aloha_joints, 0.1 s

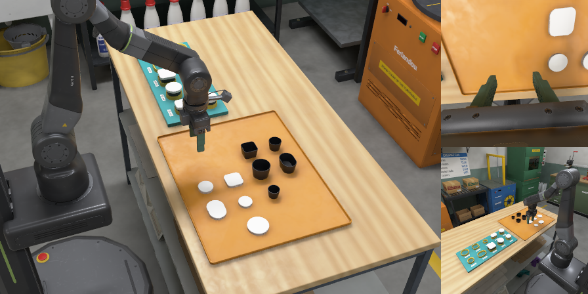R joints 4 23 100 1 57 -4, 448 -89 922, 0 1 -100, -1 -100 -1, 59. Torso joints 388. Base. Camera 68 -1273 2015, 27 69 -67, 94 -35 1
[0.068, 0.393, 1.754, 0.015, 0.993, -0.064, 0.53, 0.388, 0.000, 0.000, 0.000]

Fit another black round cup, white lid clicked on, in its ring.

[0.197, 0.427, 1.736, 0.005, 0.979, -0.187, 0.53, 0.388, 0.000, 0.000, 0.000]
